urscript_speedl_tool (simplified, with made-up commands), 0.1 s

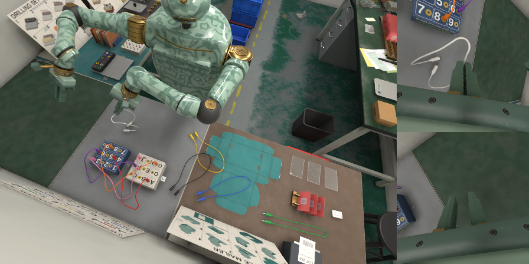R -571 686 500, -42 79 -45, -73 0 68, 21. L -310 685 437, -57 79 -24, -81 -49 34, 2. Base. Camera 875, 5 89 45, 100 -6 0

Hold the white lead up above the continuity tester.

right: speedl(in_tool([0.000, 0.000, 0.000, 0.00, 0.00, 0.00]), a=5)
right: rq_move(207)
left: speedl(in_tool([0.096, 0.131, -0.188, -0.05, 0.02, 0.11]), a=5)
left: rq_move(255)
set_base([0.000, 0.000, 0.00])
